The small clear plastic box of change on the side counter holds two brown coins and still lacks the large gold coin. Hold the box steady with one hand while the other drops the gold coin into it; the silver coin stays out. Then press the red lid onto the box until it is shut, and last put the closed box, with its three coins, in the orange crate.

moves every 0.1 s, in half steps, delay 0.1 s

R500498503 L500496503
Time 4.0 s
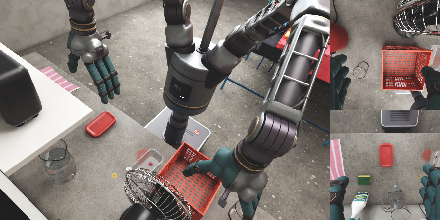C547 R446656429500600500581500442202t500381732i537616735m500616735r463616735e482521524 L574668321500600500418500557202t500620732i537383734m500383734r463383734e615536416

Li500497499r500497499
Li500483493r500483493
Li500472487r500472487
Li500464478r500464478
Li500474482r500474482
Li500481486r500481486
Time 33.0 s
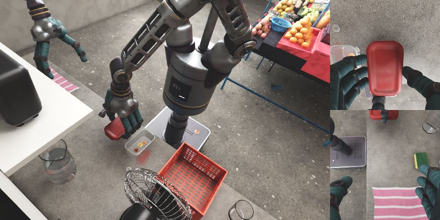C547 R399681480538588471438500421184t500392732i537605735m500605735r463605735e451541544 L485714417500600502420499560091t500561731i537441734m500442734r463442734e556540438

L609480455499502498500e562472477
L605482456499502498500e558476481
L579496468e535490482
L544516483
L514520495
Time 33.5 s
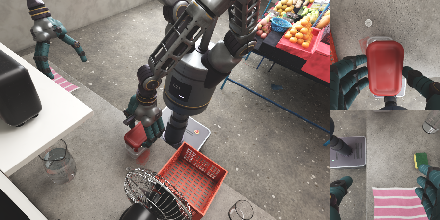C547 R400681480537588471438500421184t500392732i537605735m500605735r463605735e451540544 L508712406498600500421499561091t500561731i537441734m500442734r463442734e570535433

L503512500
L501498502499500498500
hold
hold
L496500498492502497500
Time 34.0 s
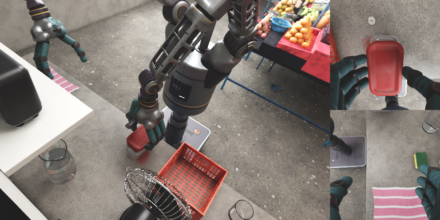C547 R399681480537588471438500421184t500392732i537605735m500605734r463605735e451540544 L509714406500600500421500561091t500561731i537441734m500442734r463442734e568536433

L489504499483502493500
L483506502479502492500
L487506503482500492500
L494508500488500495500
L502512496
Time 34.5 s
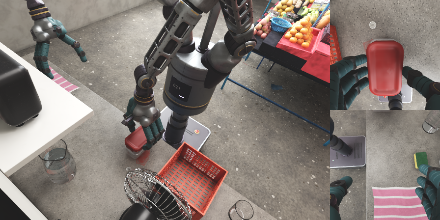C547 R399681480537588471438500421184t500392732i537605735m500605734r463605735e451540544 L506716405505599489422511561091t500561731i537441734m500442734r463442734e555536445

L505510490
L505502485
L503496482
L503496482
L504502486507500505500
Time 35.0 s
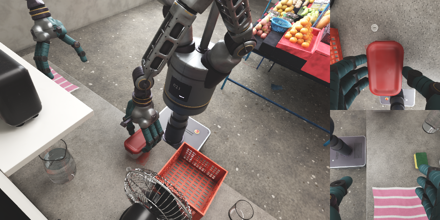C547 R399681480537588471438500421184t500392732i537605735m500605734r463605735e451540544 L506718402505599487422512561091t500561731i537441734m500442734r463442734e554538444

L506508489514500507500
L509512489518500508500
L508514491518500508500
L505508493512500508500
L503504500
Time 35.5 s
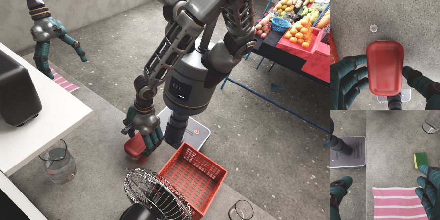C547 R399681479537588471438500421184t500392732i537605735m500605734r463605735e451540544 L507721400501600498422502562091t500561731i537441734m500442734r463442734e563542429

hold
hold
hold
hold
hold
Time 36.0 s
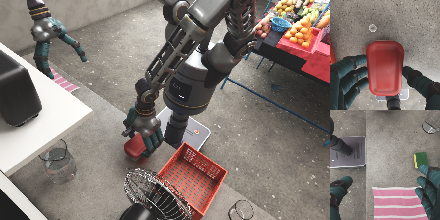C547 R399681480537588471438500421184t500392732i537605735m500605735r463605735e451540544 L507721400500600499422501562091t500561731i537441734m500442734r463442734e564542429

L503508500
L503514500
L504520502
L504524502
L504528502
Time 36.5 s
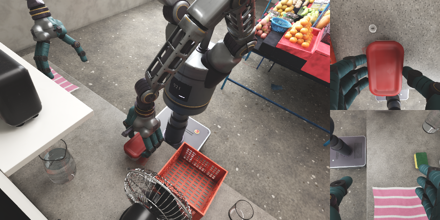C547 R399681480537588471438500421184t500392732i537605735m500605735r463605735e451540544 L506722400500600499422501562091t500561731i537441734m500442734r463442734e563543429

L504528502
hold
L504528502
hold
L504526502
L504514502
L504502502
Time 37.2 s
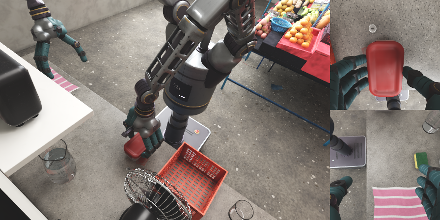C547 R399681480537588471438500421184t500392732i537605735m500605734r463605735e451541544 L506722400500600499422501562091t500561731i537441734m500442734r463442734e563543429

L504482502e516496491
L507458505
L515436514
L521428527
L522444528
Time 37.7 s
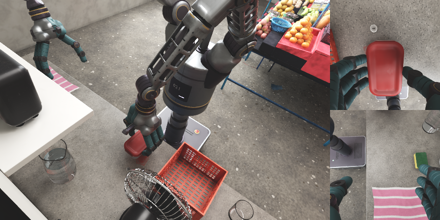C547 R399681479537588471438500421184t500392732i537605735m500605734r463605735e451540544 L508714401499600499422500562091t500561731i537441734m500442734r463442734e570535432

L518464524
L512484511
L505494503
hold
hold
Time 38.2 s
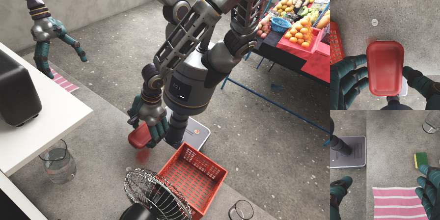C547 R399681480537588471438500421184t500392732i537605735m500605735r463605735e451540544 L511708405499600499422500562091t500561731i537441734m500442734r463442734e573532435

hold
L512486492
L524472482
L542452466500498500500
L557438456
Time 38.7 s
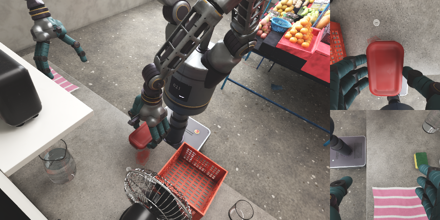C547 R399681480537588471438500421184t500392732i537605735m500605735r463605735e451540544 L513705402500600499422500562091t500561731i537441734m500442734r463442734e578529435

R506496500 L565428446498496501500
L568426444
L568428444e572482498
L568432444500498500500
L571440438499496498500
